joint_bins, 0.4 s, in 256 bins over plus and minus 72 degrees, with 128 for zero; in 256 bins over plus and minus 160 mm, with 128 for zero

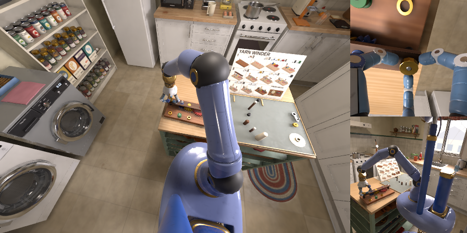R joints -30 38 5 92 -4 49 -28, 484 280 74, 0 0 -100, 43 90 0, 37, tips 0 -26 132, 23 13 132, -23 13 133. Torso joints 585. Base. Camera 6 163 712, 49 9 -87, 18 -98 0

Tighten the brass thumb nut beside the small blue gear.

144 130 150 128 110 130 50 65 128 128 128 128 128 128 128 128 128 128 128 128 128
